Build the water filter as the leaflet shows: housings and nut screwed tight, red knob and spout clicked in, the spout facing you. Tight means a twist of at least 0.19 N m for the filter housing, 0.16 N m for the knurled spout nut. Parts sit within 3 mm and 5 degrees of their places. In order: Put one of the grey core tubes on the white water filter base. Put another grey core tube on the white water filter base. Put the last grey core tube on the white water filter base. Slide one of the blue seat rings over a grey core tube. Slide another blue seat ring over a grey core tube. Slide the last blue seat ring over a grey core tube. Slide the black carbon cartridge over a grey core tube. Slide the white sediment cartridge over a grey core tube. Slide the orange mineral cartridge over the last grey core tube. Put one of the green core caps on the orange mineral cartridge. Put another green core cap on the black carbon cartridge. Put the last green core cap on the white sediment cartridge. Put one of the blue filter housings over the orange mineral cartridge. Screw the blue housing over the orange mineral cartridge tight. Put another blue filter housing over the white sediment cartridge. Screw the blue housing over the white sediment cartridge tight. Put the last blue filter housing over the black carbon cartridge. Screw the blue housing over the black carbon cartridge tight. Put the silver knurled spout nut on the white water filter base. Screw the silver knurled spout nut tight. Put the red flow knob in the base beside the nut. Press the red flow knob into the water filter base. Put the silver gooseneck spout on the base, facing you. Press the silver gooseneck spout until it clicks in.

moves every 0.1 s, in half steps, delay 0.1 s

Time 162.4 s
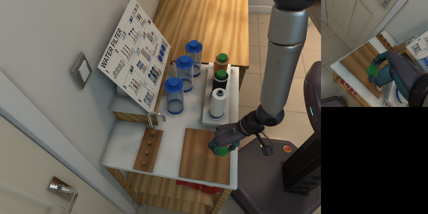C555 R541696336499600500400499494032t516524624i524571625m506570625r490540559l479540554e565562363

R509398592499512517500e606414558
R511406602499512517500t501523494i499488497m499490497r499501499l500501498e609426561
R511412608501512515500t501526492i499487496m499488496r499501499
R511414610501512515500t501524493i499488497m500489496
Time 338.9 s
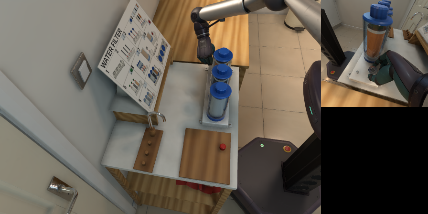C555 R549700450545588487474499403013t517527624i516566625m506543566r490540559l479540554e595615442

hold
Rt502533487i505469487m500501498l500501499
R499498498500502500500t505541480i506460479r499501499l500501499
R499498498500504500500t506543479i508459478m500501499
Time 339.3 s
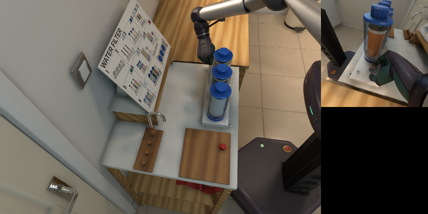C555 R549700450545588488474500403013t514527624i515567625m506544563r490541557l478541552e595615442

R499498498500512500500t506545478i509457477l500501499
R499498498500520500500r500501499
R502498499501532502500
R502498499501542502500
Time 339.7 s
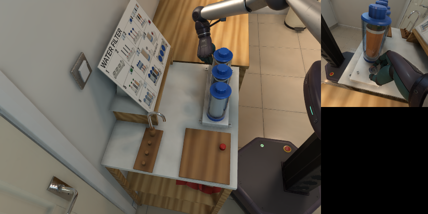C555 R549700450544588484467500406013t514528624i515567625m506545563r490542556l478542551e596615442

R503498501501550502500
R503498501500552500500
R500498500498542501500e554494516
R500500500498532501500
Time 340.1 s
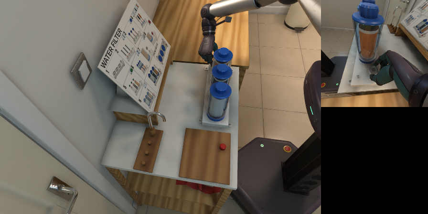C555 R549700450539588473443500418013t511529624i516567625m506545563r490543556l478542551e604612446

R500500500499524503500
R500500500501520502500
R497498499501518502500
R499498498500498500500t512543478i508456476
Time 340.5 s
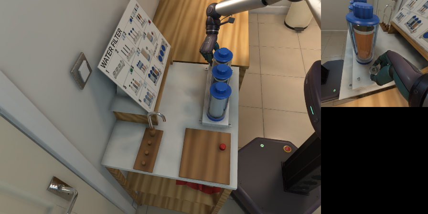C555 R550700450534588468432500427012t509529624i516567625m506545563r490543556l478542551e610611447

hold
hold
hold
hold
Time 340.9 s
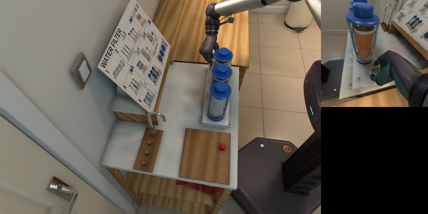C555 R550700450536588469434500425012t510529624i516568625m506545563r490543556l478542551e610611447

R499500498499498503500t509534486i505465484
R497500497499494503500t503512497i501487497
R495500497499480503500t500499500i500501500
R496500495501464502500t504507500i499496499m500499511r500498510l501497508
R496500493501446502500t505519496i501485496m500499509r500498508l501497507
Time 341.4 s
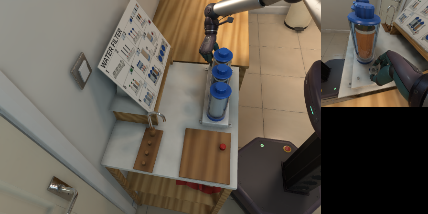C555 R549700450537588471439499421015t511527624i516569626m506545563r490543556l478542551e609612447

R497500492500436500500t505530490i503474491m500500504r500499504l501499503
R497500492500442500500t503533488i504471489m500500497r500500497l500500498
R500500494500458500500r500500497l501500498
R501498496t499533487m500500497r500500497l500501498
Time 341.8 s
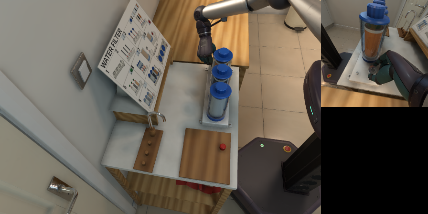C555 R549701450544589484467499406013t517528625i515567625m507544569r490541561l479540555e598615443

Rt497532487m500500497r500501497l501501498
Rt496532487m500500497
Rm500500497r500501497l500501498
hold
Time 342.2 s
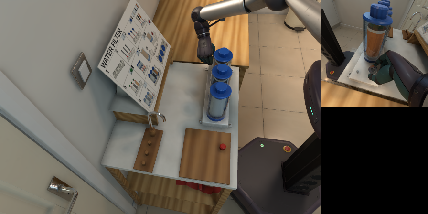C555 R549700450544589487473499404013t516528625i515567625m507544565r490541558l479541553e595615442

Rt498537484i506467486m500501499l500501498
Rt500546477i508459479m500501499r500501499
R501500497500502500500t500547475i508458477l500500499
R501500497500510500500
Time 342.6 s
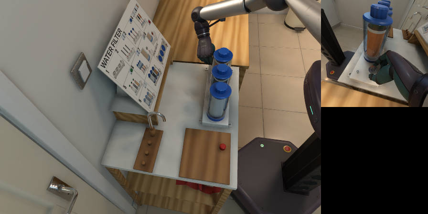C555 R549700450544589487473499404013t514528625i515567625m507544563r490542556l479542551e595615442

R501500497500518500500i507457477
R499500498500532500500
R499500498500542500500t506544477i506456476
R499500498498550501500
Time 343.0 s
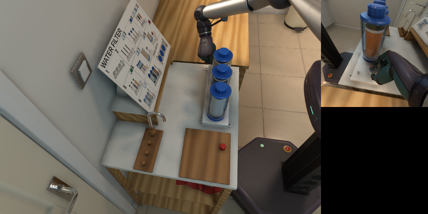C555 R549700450543588482461500408011t508531624i518569626m507545563r490543556l478542551e598614443

R499500498499552503500
R497500499499554503500t512542479
R498500501499552503500
R496500499499544503500e555490513
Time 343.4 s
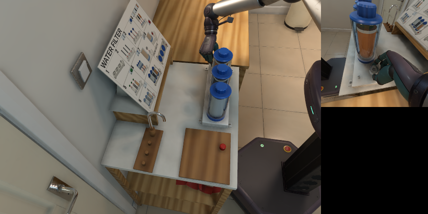C555 R550700450536588471436501423009t504532623i518568626m507545563r490543556l478542551e607611447

R496500499497532503500
R496500499499524503500t516541479
R496500499498520501500
R496498499498520501500
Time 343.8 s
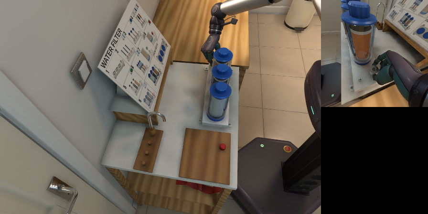C555 R550700450530589464423501436009t503533622i519568626m507545563r490543556l478542551e615609448

R499500498500498500500t518541479i504457477
hold
hold
Rt519541478
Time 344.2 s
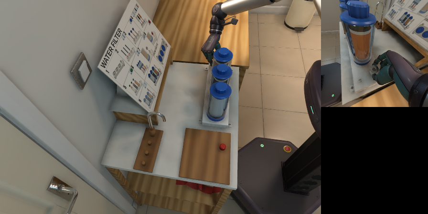C555 R550700450531589465423502436009t504533623i518569626m507545563r490543556l478542551e616608448

hold
R501498497500500500500
hold
Rt519541478i505456477
hold
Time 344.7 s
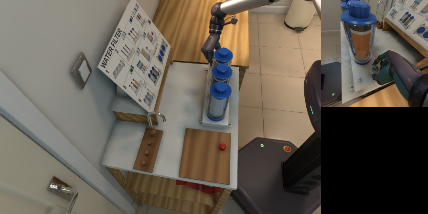C555 R550700450531589466423502436009t505533622i518569626m507545563r490543556l478542551e615608448

R501498497500500500500
Rt521541478
hold
hold
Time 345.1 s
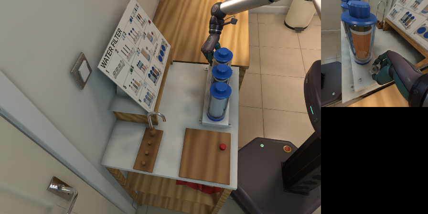C555 R550700450532589466424502435009t505533623i517570626m507545563r490543556l478542551e615608448

hold
R501500497498504501500t511523492i502475492
R499500496499506503500t499500500i500499500
Rt500498500i500502500
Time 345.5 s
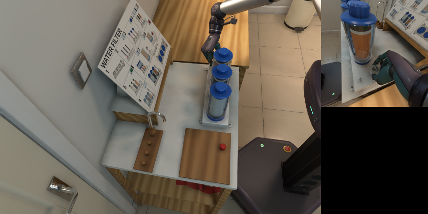C555 R550700450531588466424502436010t506532623i518570626m507545563r490543556l478542551e615608448

Rt500497500i499505500
R499500498500502500500t503486500i499511500m500499503r500499502l500499501
Rt508484501i499511500m500499506r500499504l501497503
Rt509487501i498504500l501498505
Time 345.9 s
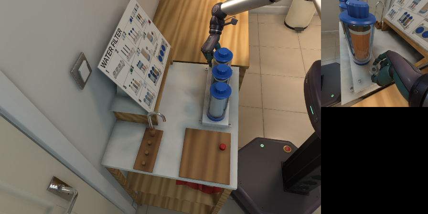C555 R550701450530589465422501437023t507523623i517578626m507544564r490542557l478541551e616608448

R504494499t506496501i498497500m500500506r500499507
R504474499t503501500m500500506r500499505l500500502
R504448499t501503500r500499505l500500502
R501416497t501502500
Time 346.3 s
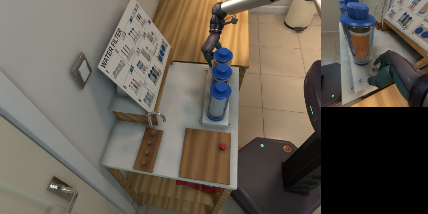C555 R550699450530589465422501437030t514516624i515577626m507543572r490541564l479539556e616607448

R501390497i500499499l500500502
R501372496l500500502
R501366489
R494368477l500500502
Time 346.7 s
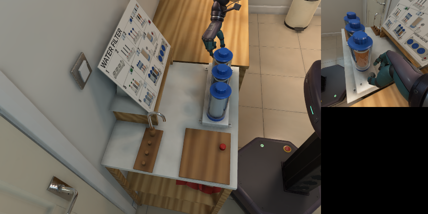C555 R550680450530589465422501437028t515517624i515576625m507543574r490540566l478539558e619596447

R488374458t500501500i500499500
R480390433503500503500i500500501e522420470
R472408410507498508500i500499500
R466434391513498513500i500500501
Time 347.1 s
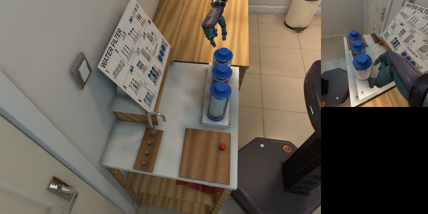C555 R547660443529589466422501437027t515518624i515576626m507543574r490540566l478539560e622581442

R462456378513496515500i500499500
R461476370513496513500
R464486367513496513500
R468494365513498513500
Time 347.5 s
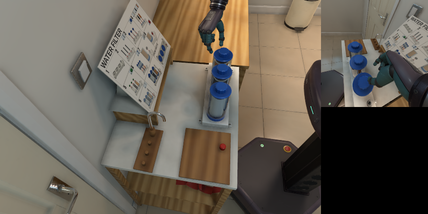C555 R540653423523594474424501436026t515518624i515575626m507543574r490540566l478539560e624569436

R476496363513498513500t500501500
R484496362513498513500
R493496363513498513500
R501496363513498515500
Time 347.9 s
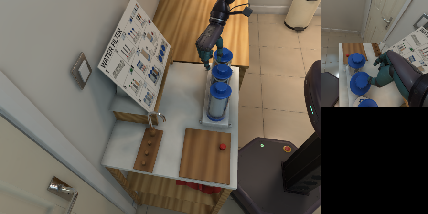C555 R536652400517597481425500434026t515519624i515575626m507543574r490540566l478539560e623561429

R509496362513498513500
R517496362513498513500
R524498362513496513500t500501500i500498500
R529508364513496515500i500499500
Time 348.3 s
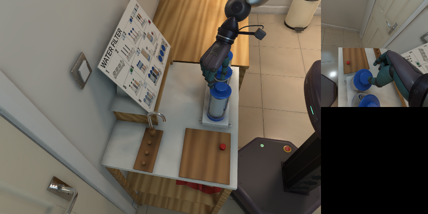C555 R537652377510599489425500433026t515519624i515575626m507543574r490540566l478539560e621552420

R530522368513496515500
R529544379513498513500
R525568393510498511500
R520592415
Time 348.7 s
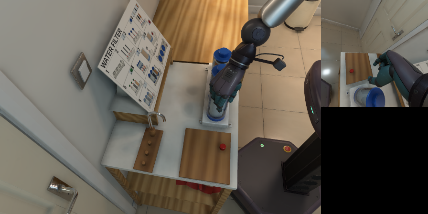C555 R541657355502600497427500432024t515519624i515574626m507543574r490540566l478539560e615545409

R513610439
R508624466501500502500
R505630484
R504628494
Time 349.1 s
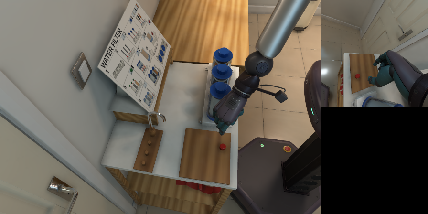C555 R543676345500600499427499432024t515519624i515574626m507543574r490540566l478539560e595550406

R503618497
R504596499
R502570499
R503540501
